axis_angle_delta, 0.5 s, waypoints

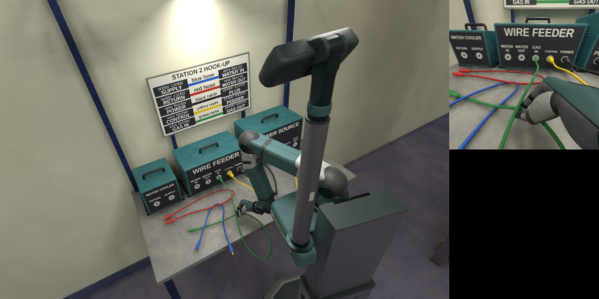R 356 296 896, 0 64 -77, 100 0 0, 0, tips 16 41 125, 17 51 125, 6 44 70. Base. Camera -477 459 1977, 79 -13 -59, -24 -97 -10

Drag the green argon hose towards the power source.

position: 0.7 -5.4 4.2; rotation: -0.98 0.21 0.01 11.6; gripper: 0.0; thumb: 0.0 1.6 -0.6; index: 0.3 -1.5 -0.6; middle: 0.0 0.0 -0.6
base: 0.0 0.0 0.0
